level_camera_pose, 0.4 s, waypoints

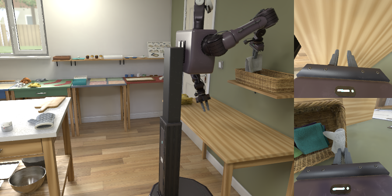R 816 139 1671, 18 87 46, -18 -42 89, 9. L 492 575 1706, 28 91 -31, 94 -19 28, 26. Base. Camera 676, 0 27 96, 100 0 0
R704535668518587546482458589009 L623644676528591469594481528026 B500500500

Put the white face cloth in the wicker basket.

R704543666516587547482456588006
